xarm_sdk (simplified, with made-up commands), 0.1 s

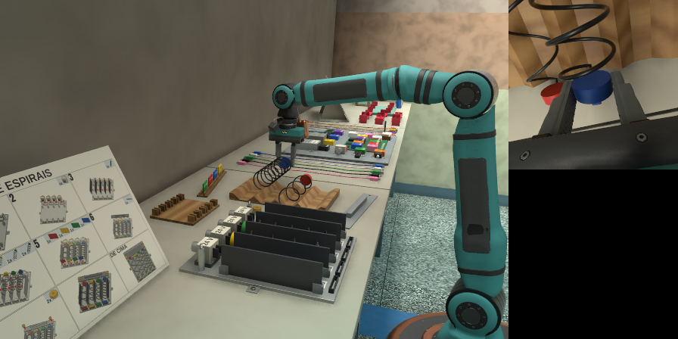R 639 -288 949, 0 0 -100, 97 -25 0, 39. Base. Camera 543 1214 1348, 13 -95 -27, -99 -14 2
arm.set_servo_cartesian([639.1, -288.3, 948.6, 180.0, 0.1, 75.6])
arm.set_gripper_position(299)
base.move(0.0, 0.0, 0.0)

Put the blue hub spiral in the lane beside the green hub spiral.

arm.set_servo_cartesian([646.4, -225.8, 966.3, 180.0, 0.1, 76.6])
arm.set_gripper_position(222)
